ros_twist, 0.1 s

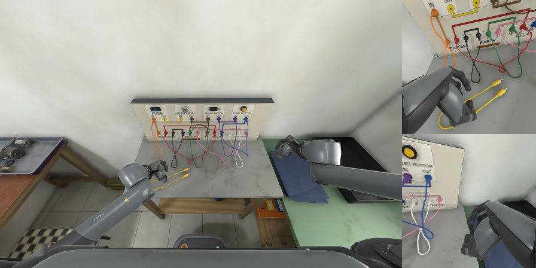R 479 -352 170, 12 36 -93, 82 -56 -11, 10, tips 18 28 108, 26 66 109, 6 44 75, -13 40 67. L 417 174 62, -7 -40 -91, -94 -29 20, 10, tips 17 -28 108, 26 -65 109, 6 -44 75, -13 -40 67. Base. Head 0 49. Camera 128 0 699, 66 0 -75, 0 -100 0

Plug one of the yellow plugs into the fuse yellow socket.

right_twist: {linear: {x: 0.000, y: 0.000, z: 0.000}, angular: {x: 0.00, y: 0.00, z: 0.00}}
right_gripper: {position: 0.011}
right_thumb: {thumb_x: 0.000, thumb_y: 0.000, thumb_z: 0.000}
right_index: {index_x: 0.000, index_y: 0.000, index_z: 0.000}
right_middle: {middle_x: 0.000, middle_y: 0.000, middle_z: 0.000}
right_ring: {ring_x: 0.000, ring_y: 0.000, ring_z: 0.000}
left_twist: {linear: {x: 0.083, y: -0.166, z: -0.013}, angular: {x: -0.13, y: 0.02, z: 1.07}}
left_gripper: {position: 0.011}
left_thumb: {thumb_x: 0.000, thumb_y: 0.000, thumb_z: 0.000}
left_index: {index_x: 0.000, index_y: 0.000, index_z: 0.000}
left_middle: {middle_x: 0.000, middle_y: 0.000, middle_z: 0.000}
left_ring: {ring_x: 0.000, ring_y: 0.000, ring_z: 0.000}
cmd_vel: {linear: {x: 0.000, y: 0.000}, angular: {z: 0.00}}
head: {pan: 0.00, tilt: 0.00}
